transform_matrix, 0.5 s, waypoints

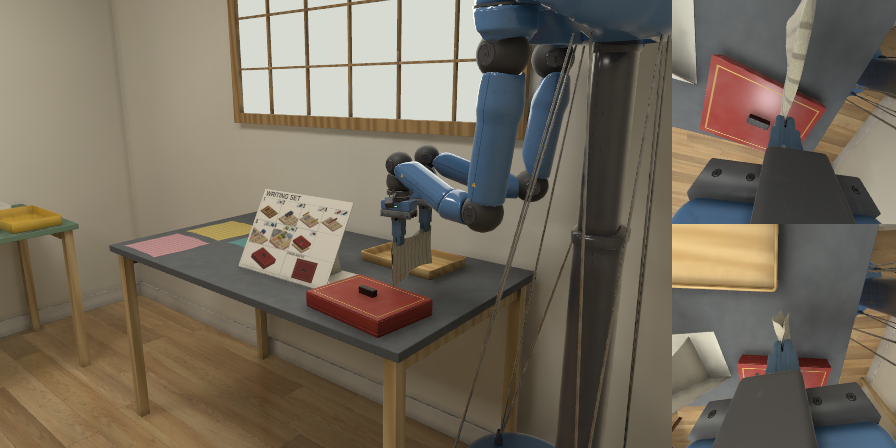R 400 -88 199, 0 0 -100, -100 0 0, 2. L 400 88 199, 0 0 -100, -100 0 0, 2. Base. Camera -346 1500 654, 55 -80 -25, -83 -56 -2
right matrix: -0.004 -1.000 0.001 0.400 -1.000 0.004 0.005 -0.088 -0.005 -0.001 -1.000 0.199; gripper: 0.002
left matrix: 0.002 -1.000 -0.002 0.400 -1.000 -0.002 -0.005 0.088 0.005 0.002 -1.000 0.199; gripper: 0.002
base: 0.000 0.000 0.000

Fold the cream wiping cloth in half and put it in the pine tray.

right matrix: 0.157 -0.988 0.003 0.427 -0.988 -0.157 -0.003 -0.127 0.003 -0.003 -1.000 0.200; gripper: 0.005
left matrix: 0.153 -0.986 -0.069 0.401 -0.988 -0.152 -0.015 0.046 0.004 0.071 -0.997 0.200; gripper: 0.005
